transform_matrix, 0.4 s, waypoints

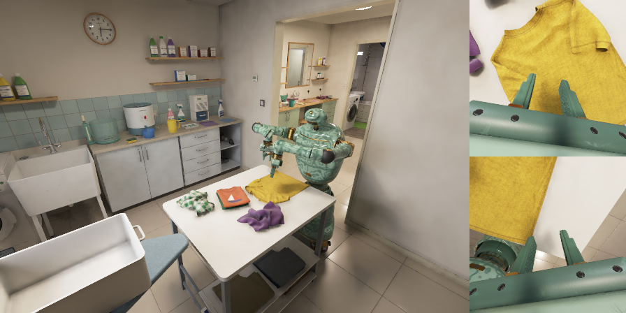R 480 -179 937, 1 0 -100, 60 -80 1, 40. L 636 27 936, 21 -8 -97, -72 -69 -10, 40. Base. Camera 1607 931 1637, -54 -74 -40, -80 60 -2
right matrix: 0.799 0.602 0.012 0.480 0.602 -0.799 0.000 -0.179 0.010 0.007 -1.000 0.937; gripper: 0.040
left matrix: 0.660 -0.722 0.210 0.636 -0.724 -0.685 -0.081 0.027 0.202 -0.098 -0.974 0.936; gripper: 0.040
base: 0.000 0.000 0.000

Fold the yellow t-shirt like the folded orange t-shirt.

right matrix: 0.979 0.202 0.007 0.411 0.202 -0.979 -0.006 -0.158 0.006 0.008 -1.000 0.884; gripper: 0.038
left matrix: 0.821 -0.482 0.307 0.638 -0.464 -0.876 -0.132 -0.034 0.333 -0.034 -0.942 0.886
